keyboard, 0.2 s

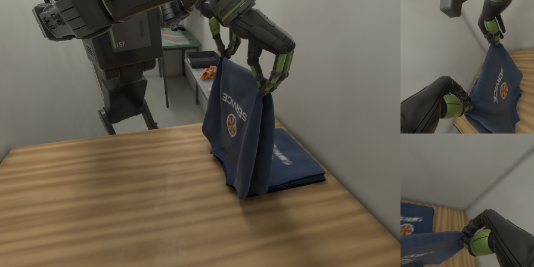R 135 163 369, 9 100 -3, 95 -9 -31, 0, tips 19 42 123, 23 57 127, 8 49 127, -12 47 121, -28 50 109. L 71 164 589, 10 99 -4, -91 10 39, 0, tips 14 -47 124, 16 -62 127, 4 -59 126, -12 -48 120, -28 -53 109. Base. Camera 547, 1 62 78, 100 -2 0

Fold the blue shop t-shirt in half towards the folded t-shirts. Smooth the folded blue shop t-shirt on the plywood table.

R> a9 f13 s5 e2 L> a7 f13 s5 i1 e2
